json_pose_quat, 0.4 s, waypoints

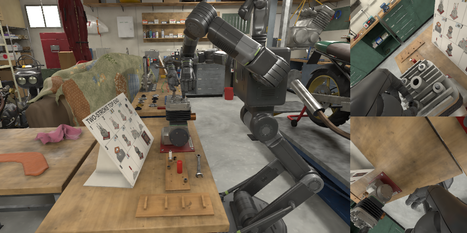R 411 -304 264, -26 97 0, 2 1 -100, 66, tips 15 6 124, 24 87 125, 6 88 126, -10 40 66, -21 39 59. L 351 1 253, 0 0 -100, -3 -100 0, 1, tips 15 -34 123, 16 -58 124, 6 -44 70, -10 -40 62, -21 -39 56. Base. Camera 364 1035 499, 3 -94 -33, -100 -3 -2
{"right": {"position": [0.411, -0.304, 0.264], "rotation": [0.702, -0.700, -0.100, 0.086], "gripper": 0.066, "thumb": [0.015, 0.006, 0.124], "index": [0.024, 0.087, 0.125], "middle": [0.006, 0.088, 0.126], "ring": [-0.010, 0.040, 0.066], "little": [-0.021, 0.039, 0.059]}, "left": {"position": [0.351, 0.001, 0.253], "rotation": [0.001, 1.000, -0.015, 0.002], "gripper": 0.001, "thumb": [0.015, -0.034, 0.123], "index": [0.016, -0.058, 0.124], "middle": [0.006, -0.044, 0.070], "ring": [-0.010, -0.040, 0.062], "little": [-0.021, -0.039, 0.056]}, "base": [0.000, 0.000, 0.000]}

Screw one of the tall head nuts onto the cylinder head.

{"right": {"thumb": [0.014, 0.006, 0.125], "middle": [0.006, 0.088, 0.125], "ring": [-0.010, 0.040, 0.065]}, "left": {"position": [0.351, 0.001, 0.252], "rotation": [0.000, 0.997, -0.071, 0.001], "gripper": 0.000, "thumb": [0.016, -0.046, 0.120], "index": [0.018, -0.050, 0.121], "middle": [0.006, -0.044, 0.066], "ring": [-0.010, -0.041, 0.057], "little": [-0.021, -0.040, 0.053]}}
